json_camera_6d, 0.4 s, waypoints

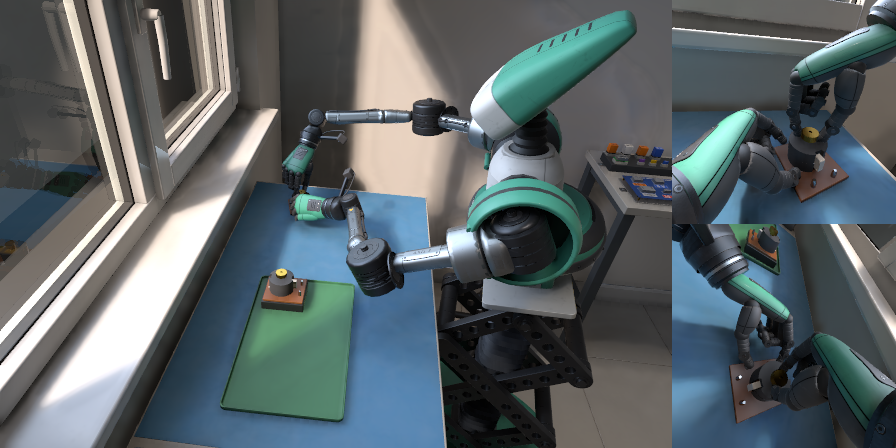R -107 -101 1467, -5 81 59, -52 49 -71, 10, tips 15 29 125, 15 65 127, 6 44 74, -10 40 66, -21 39 59. L -102 -51 1455, -25 14 96, 95 21 22, 24, tips 17 -19 124, 15 -74 126, 6 -44 74, -10 -40 66, -21 -39 60. Base. Camera 835, 4 -81 -58
{"right": {"position": [-0.107, -0.101, 1.467], "rotation": [0.855, 0.340, -0.391, -0.516, 0.486, -0.705], "gripper": 0.010, "thumb": [0.015, 0.029, 0.125], "index": [0.015, 0.065, 0.127], "middle": [0.006, 0.044, 0.074], "ring": [-0.010, 0.040, 0.066], "little": [-0.021, 0.039, 0.059]}, "left": {"position": [-0.102, -0.051, 1.455], "rotation": [0.165, -0.968, 0.188, 0.955, 0.205, 0.216], "gripper": 0.024, "thumb": [0.017, -0.019, 0.124], "index": [0.015, -0.074, 0.126], "middle": [0.006, -0.044, 0.074], "ring": [-0.010, -0.040, 0.066], "little": [-0.021, -0.039, 0.060]}, "base": [0.000, 0.000, 0.000]}

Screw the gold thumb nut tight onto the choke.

{"right": {"position": [-0.108, -0.100, 1.470], "rotation": [0.368, 0.566, -0.738, -0.928, 0.182, -0.324], "gripper": 0.000, "thumb": [0.016, 0.042, 0.121], "index": [0.017, 0.053, 0.122], "middle": [0.006, 0.044, 0.071], "ring": [-0.010, 0.040, 0.063], "little": [-0.020, 0.039, 0.056]}, "left": {"position": [-0.102, -0.041, 1.462], "rotation": [0.170, -0.962, 0.213, 0.952, 0.216, 0.216], "gripper": 0.038, "thumb": [0.001, -0.005, 0.123], "index": [0.015, -0.074, 0.126], "middle": [0.006, -0.044, 0.074], "ring": [-0.010, -0.040, 0.065], "little": [-0.021, -0.039, 0.060]}, "base": [0.000, 0.000, 0.000]}
